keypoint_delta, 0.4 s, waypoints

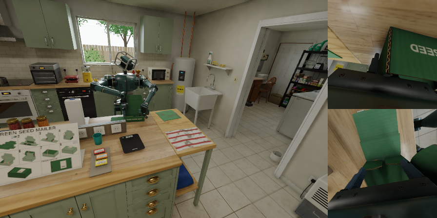R -390 690 1337, 0 100 0, -25 0 97, 98. L -189 746 1398, -13 82 56, -98 0 -22, 20. Base. Camera 770, 3 42 91, 100 -6 0

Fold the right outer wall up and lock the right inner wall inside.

R501513501500501496495499504 L503524498504494510492494507 B500500500
